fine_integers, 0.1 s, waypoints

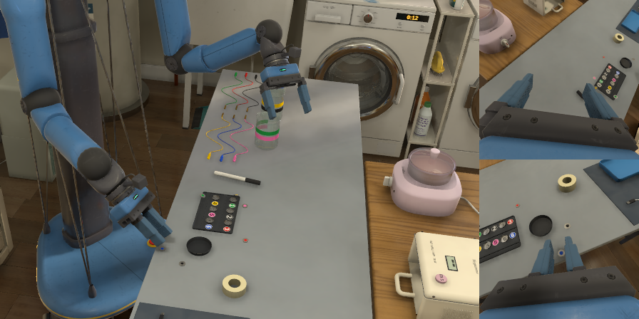R 581 -207 43, 69 29 -66, 39 -92 0, 24. L 549 256 190, 67 -27 -70, -38 -93 -1, 94. Camera 1404 -853 967, -56 61 -56, 71 70 6
58055,-20718,4284,-26729,-5364,-12069,2406,54924,25609,19031,27159,-5337,11511,9400

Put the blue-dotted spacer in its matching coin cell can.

58190,-20595,3084,-26728,-5363,-12079,2406,54933,25875,19031,27214,-5085,11612,9400
